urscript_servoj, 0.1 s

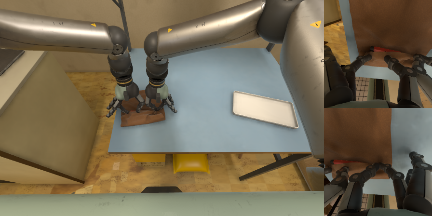R joints 106 4 -120 89 -59 22 -101, 506 21 29, -9 4 -100, 11 -99 -5, 0, tips 0 -4 145, 23 78 145, 0 6 148, -23 84 143. L joints 106 25 -119 97 -68 23 -102, 491 128 36, -20 -4 -98, 13 -99 1, 29, tips 0 24 145, 23 -103 129, 0 -22 146, -23 -99 133. Torso joints 679. Base. Camera 128 0 574, 57 -1 -82, -1 -100 0
servoj([1.8574, 0.0616, -2.0956, 1.5472, -1.0291, 0.3844, -1.7606]) # right
rq_move(255) # right
set_thumb([0.000, -0.004, 0.145]) # right
set_index([0.023, 0.078, 0.145]) # right
set_middle([0.000, 0.006, 0.148]) # right
set_ring([-0.023, 0.084, 0.143]) # right
servoj([1.8463, 0.4301, -2.0788, 1.7016, -1.1826, 0.4018, -1.7773]) # left
rq_move(197) # left
set_thumb([0.000, 0.024, 0.145]) # left
set_index([0.023, -0.103, 0.129]) # left
set_middle([0.000, -0.022, 0.146]) # left
set_ring([-0.023, -0.099, 0.133]) # left
set_torso([0.679])
set_base([0.000, 0.000, 0.0000])

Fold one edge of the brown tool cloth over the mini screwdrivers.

servoj([1.8570, 0.0612, -2.0962, 1.5457, -1.0289, 0.3850, -1.7616]) # right
set_thumb([0.000, 0.022, 0.127]) # right
set_index([0.023, 0.078, 0.144]) # right
set_middle([0.000, -0.037, 0.116]) # right
set_ring([-0.023, 0.088, 0.140]) # right
servoj([1.8490, 0.4327, -2.0757, 1.7245, -1.1822, 0.3788, -1.7557]) # left
rq_move(196) # left
set_index([0.023, -0.102, 0.129]) # left
set_middle([0.000, -0.022, 0.147]) # left
set_ring([-0.023, -0.102, 0.129]) # left
set_base([0.000, 0.000, 0.0003])
